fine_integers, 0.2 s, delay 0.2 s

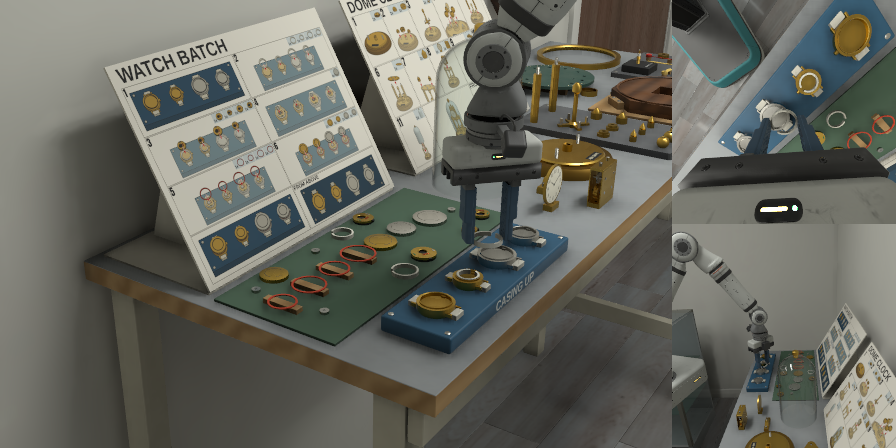R 419 274 66, -1 0 -100, 44 90 0, 38. Camera -326 1073 565, 73 -55 -41, -61 -80 -1
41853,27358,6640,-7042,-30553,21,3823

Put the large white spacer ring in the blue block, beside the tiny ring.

41428,26039,6218,-7068,-30528,114,3040
